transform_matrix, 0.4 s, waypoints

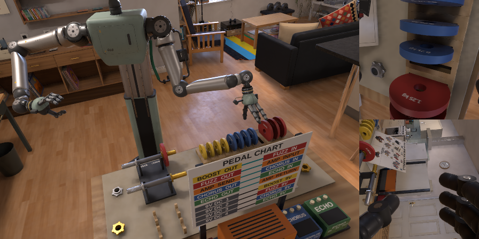R 440 -276 370, 18 98 4, -1 -4 100, 45, tips 0 -32 145, 23 31 146, 0 31 146, -23 31 147. L 355 701 157, 41 13 -90, -85 -30 -43, 126, tips 0 76 144, 23 -102 130, 0 -74 147, -23 -103 129. Base. Camera 1453 372 980, -81 -5 -59, -1 100 -8
right matrix: -0.983 -0.011 0.185 0.440 0.185 -0.036 0.982 -0.276 -0.004 0.999 0.037 0.370; gripper: 0.045; thumb: 0.000 -0.032 0.145; index: 0.023 0.031 0.146; middle: 0.000 0.031 0.146; ring: -0.023 0.031 0.147
left matrix: 0.325 -0.854 0.407 0.355 -0.946 -0.296 0.134 0.701 0.006 -0.428 -0.904 0.157; gripper: 0.126; thumb: 0.000 0.076 0.144; index: 0.023 -0.102 0.130; middle: 0.000 -0.074 0.147; ring: -0.023 -0.103 0.129
base: 0.000 0.000 0.000

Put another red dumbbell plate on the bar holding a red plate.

right matrix: -0.983 -0.010 0.184 0.440 0.185 -0.034 0.982 -0.275 -0.004 0.999 0.035 0.370; gripper: 0.046
left matrix: 0.327 -0.840 0.432 0.325 -0.945 -0.291 0.149 0.774 0.001 -0.457 -0.889 0.157; thumb: 0.000 0.077 0.144; index: 0.023 -0.103 0.130; middle: 0.000 -0.073 0.146; ring: -0.023 -0.103 0.130
